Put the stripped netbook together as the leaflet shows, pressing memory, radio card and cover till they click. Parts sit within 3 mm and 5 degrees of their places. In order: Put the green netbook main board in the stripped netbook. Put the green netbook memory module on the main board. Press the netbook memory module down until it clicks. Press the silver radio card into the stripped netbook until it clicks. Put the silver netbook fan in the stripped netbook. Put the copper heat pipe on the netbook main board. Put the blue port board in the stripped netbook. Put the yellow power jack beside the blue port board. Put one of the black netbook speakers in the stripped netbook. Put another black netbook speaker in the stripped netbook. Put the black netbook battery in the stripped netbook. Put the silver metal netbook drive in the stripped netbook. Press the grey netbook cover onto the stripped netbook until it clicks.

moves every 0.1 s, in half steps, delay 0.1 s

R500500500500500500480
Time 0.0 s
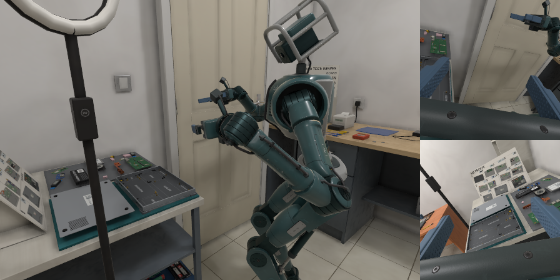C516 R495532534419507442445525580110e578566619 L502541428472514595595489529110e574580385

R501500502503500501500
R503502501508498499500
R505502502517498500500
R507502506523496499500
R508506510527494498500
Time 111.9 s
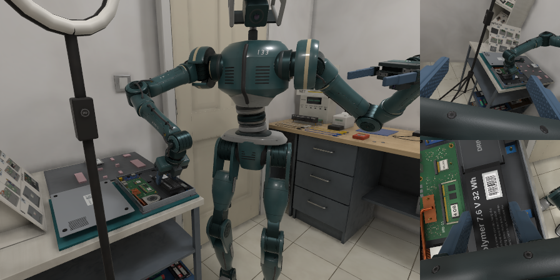C516 R458600454466582546580500560053e432522480 L600508406402514487485489598110e654547471

R503516501
R500514500
R499510498
R500506500
R500504500
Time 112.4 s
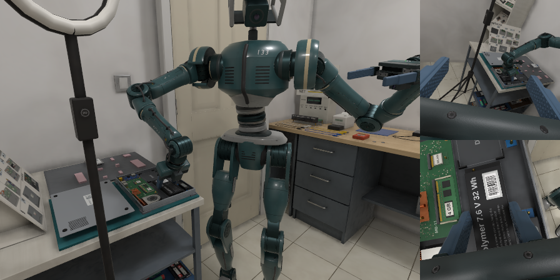C516 R458604454466582546580499560053e433524479 L600508406402514487485489598110e654547471

hold
hold
hold
R500500500500500500510
R500500500500500500507
hold
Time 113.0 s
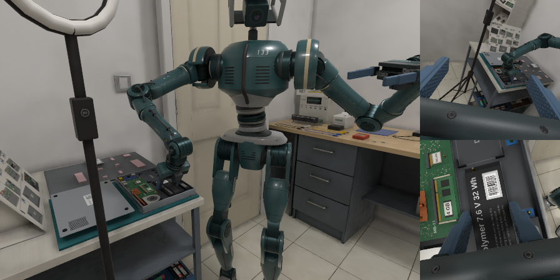C516 R458605454466582546580499560060e433524479 L600508406402514487485489598110e654547471

hold
R500498500
R500490500
R500480500
R499468503
R489464509500500500532
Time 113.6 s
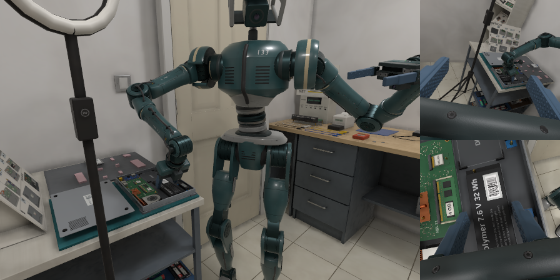C516 R458602455466582546580499560060e432522480 L600508406402514487485489598110e654547471

R473468519e474472521
R452474537503500501500
R433480553
R420484563503500503500
R416488564
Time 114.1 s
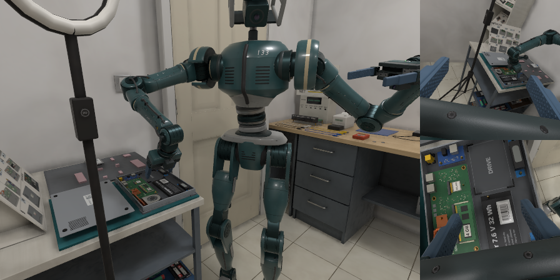C516 R446594464465581547580500561092e422515493 L600508406402514487485489598110e654547471

R414490565503500501500
R415492567503500501500
R415494567503500503500e479474575
R415498567503500503500e484474573
R414498565
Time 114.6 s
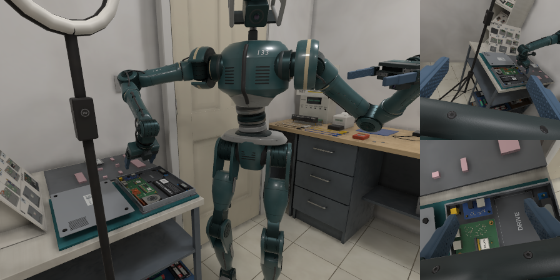C516 R422592481464580548580500561092e414508515 L600508406402514487485489598110e654547471

R415500567503500501500
R415500567503500503500
R415500567503500503500
R414500565
R415500567503500503500
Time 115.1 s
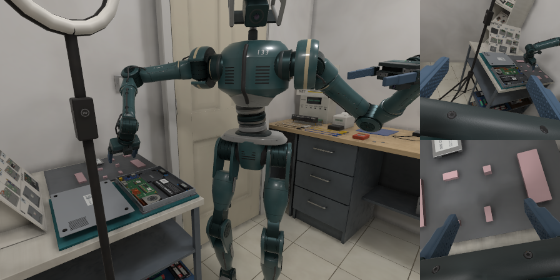C516 R398592499463578550580499560092e414505534 L600508406402514487485489598110e654547471

R415502567
R414504565503498503500
R414506565
R414508565
R416512564501500502500
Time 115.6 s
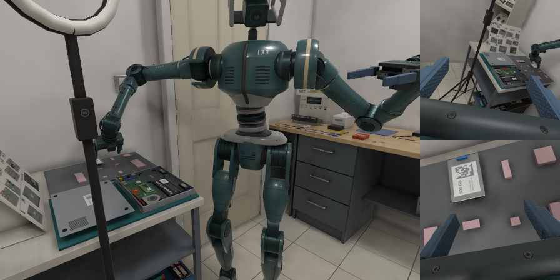C516 R374594516461576552579499561092e415503543 L600508406402514487485489598110e654547471

R416516564503500503500
R419518561
R426518556501498502500e494508479
R442516543501498502500
R462510524
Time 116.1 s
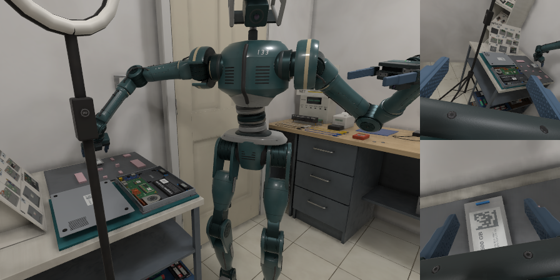C516 R352598533460575553579499561092e415505540 L600508406402514487485489598110e654547471

R482506514501500502500
hold
hold
hold
R499506498500500500460
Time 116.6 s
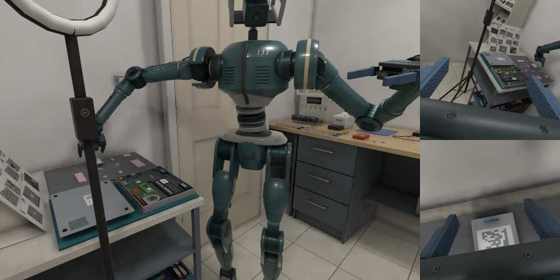C516 R348599535459574553579500561092e414506539 L600508406402514487485489598110e654547471

R497512499500500500460
R497516499500500500460
R499518498497500499460
R498518496497500499464
R499514498
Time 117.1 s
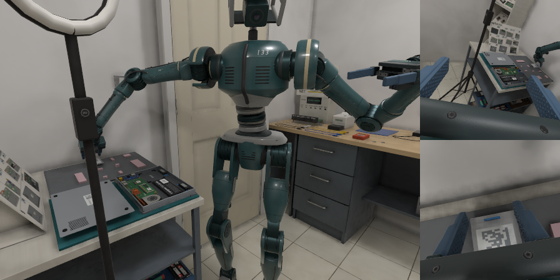C516 R348604535460575552579500561054e414509535 L600508406402514487485489598110e654547471

R499510498
R500506500
hold
hold
R501502502500500500477
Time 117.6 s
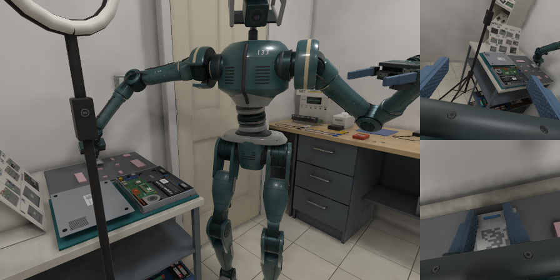C516 R348605534460575552579500561036e414510534 L600508406402514487485489598110e654547471

hold
hold
R497500499
hold
hold
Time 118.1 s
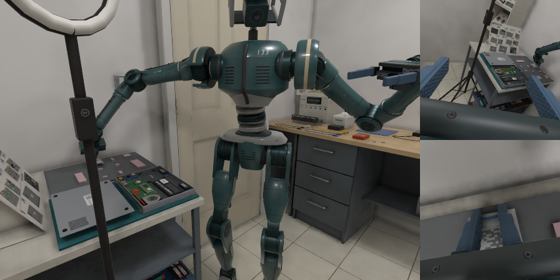C516 R348605535460575552579500561023e414510534 L600508406402514487485489598110e654547471

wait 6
R497494499
R499486498
R502474499
R506466498
R520464490
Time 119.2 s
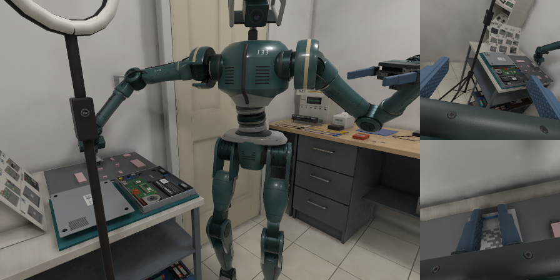C516 R348600534459575552579500561023e414507538 L600508406402514487485489598110e654547471

R537468481
R560474467
R577480456500502500500
R587484449
R589488449
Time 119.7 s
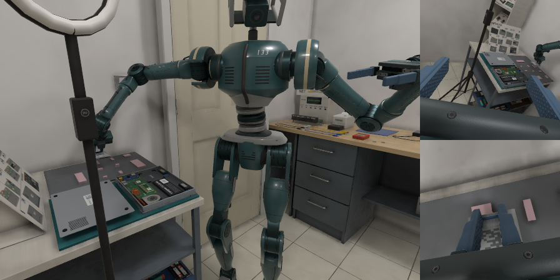C516 R365593525459575552579501561023e416502546 L600508406402514487485489598110e654547471

R592494450
R592498450
R594502449
R593502447e489502461
R593502447e489504453
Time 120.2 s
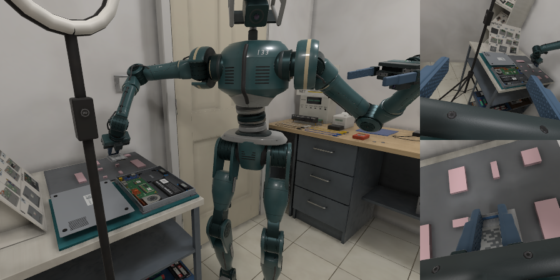C516 R391592512459575552579500561023e415503541 L600508406402514487485489598110e654547471

R591500448
R594504449502502499500
R593508447
R591512448
R588514451
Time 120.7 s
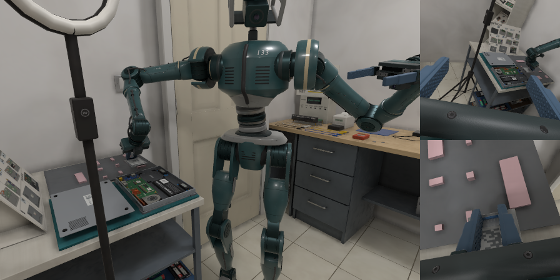C516 R416593498459574553580500560023e413508524 L600508406402514487485489598110e654547471

R575518457
R560520467
R537518481
R517514489
R505508496
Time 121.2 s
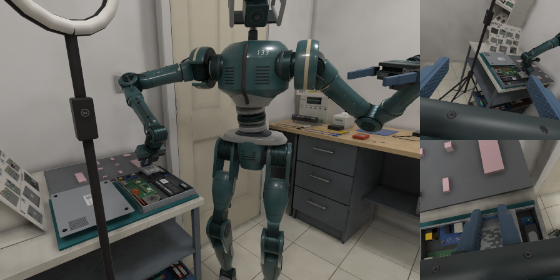C516 R430598491460574554580500560023e416514512 L600508406402514487485489598110e654547471

hold
R500500500
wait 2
R500502500
R502506499503500501500
R502514499
R502518499503500501500e506508483
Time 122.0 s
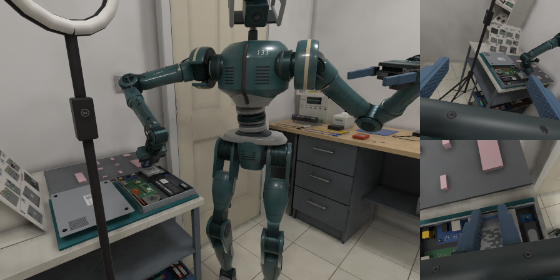C516 R430599490459573554580499560023e416515510 L600508406402514487485489598110e654547471

R500518500501500502500e505504485
R499514498
R500510500
R500506500
hold
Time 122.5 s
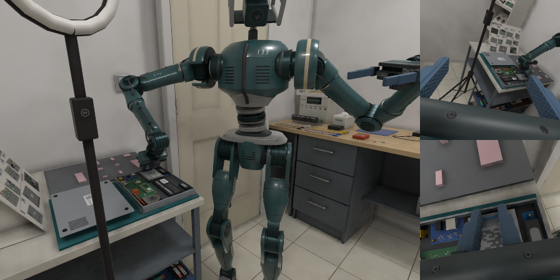C516 R430603490459573555580500560023e417516508 L600508406402514487485489598110e654547471

hold
R500500500
hold
R500500500500500500510
R500500500500500500507
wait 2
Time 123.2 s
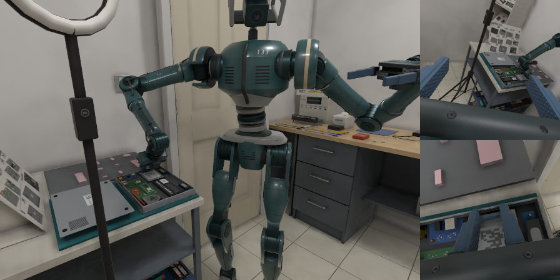C516 R430603490459573555580500560030e417517508 L600508406402514487485489598110e654547471

R500498500
R500494500
R500486500
R500476500
R500468496
R497466482
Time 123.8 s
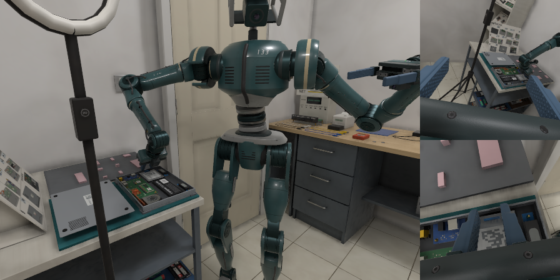C516 R430599490459573555580500560030e416514509 L600508406402514487485489598110e654547471

R490468465500500500540
R485478441500500500540
R478486420501500502540
R476492408501500502540
R476494404500500500540e522498433
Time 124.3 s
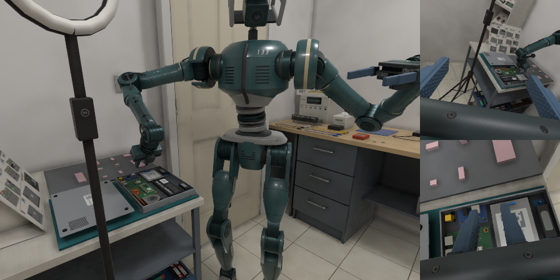C516 R427593475458573555580500560030e419513499 L600508406402514487485489598110e654547471

R476496408498500501540
R477498417498500501540
R483500436500500500537
R489500457
R496500480
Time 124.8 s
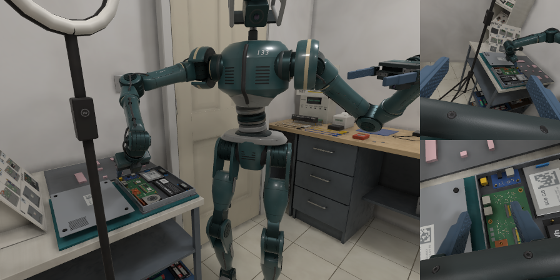C516 R422592454459573555580500560066e425514485 L600508406402514487485489598110e654547471

R498500494
hold
hold
hold
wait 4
L497502497495500498500
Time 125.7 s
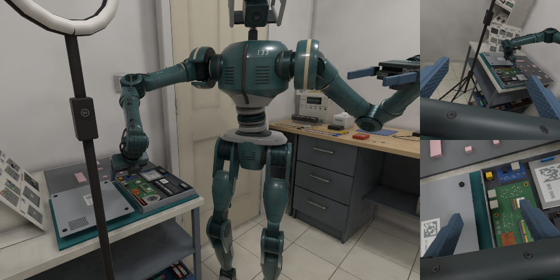C516 R421592452459573555580500560080e426515485 L600508406402514487485489598110e654547471

L493504494490502496500
L488506492487504494500
L485510489484504493500
L483512485479504491500
L481512484471506488500
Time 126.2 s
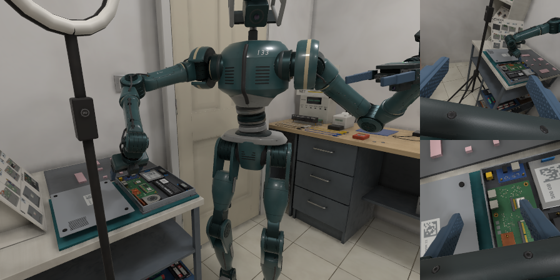C516 R421592452459573555580500560080e426515485 L597510403402518488488504599110e654547467

L475516482467508488500
L472518479464508485500
L471520477460510482500
L469520476456512481500
L466522475451514479500
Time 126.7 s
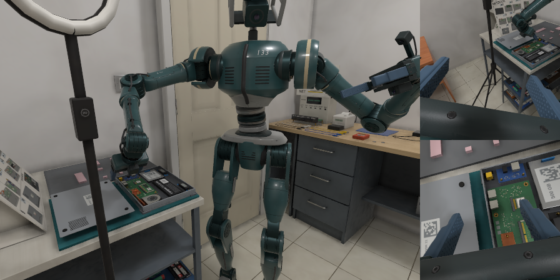C516 R421592452459573555580500560080e426515485 L589515397405529488501540592110e653546460

L466524475447518476500
L468528474445520475500
L467528472441522472500
L467528472438524469500
L471528471435528468500
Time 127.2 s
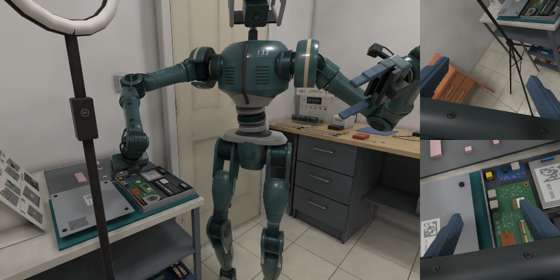C516 R421592452459573555580500560080e426514485 L580522389413546486532576556110e653542451

L473530470433532467500
L476530469429536464500
L479530470430538461500
L485528467430540459500
L489528468431544457500
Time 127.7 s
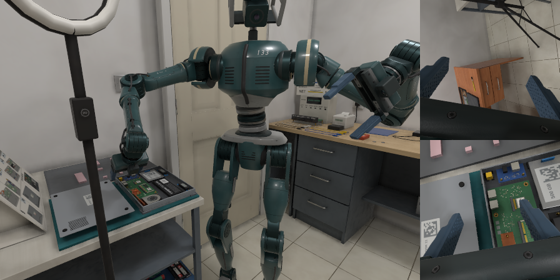C516 R421592452459573555580500560080e426515485 L573531381426564478567573487110e653535443

L495526465431546452500
L498524464430548451500
L505522465434550449500
L510520466438552448500
L515518464439552445500e505466485
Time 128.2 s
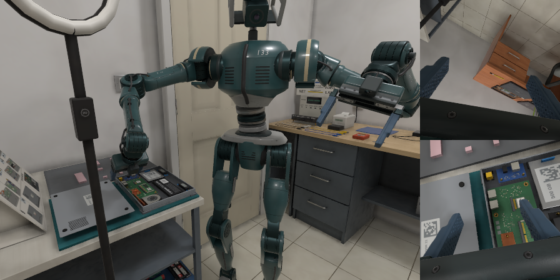C516 R421592452459573555580500560080e426515485 L573537371447576462566509425110e654526437

L519514462442552442500e508462488
L522510465446552440500e504464488
L527508465449552439500e505468491
L530506466455552436500e509468494
R500500500 L532504468459550437500e507468495
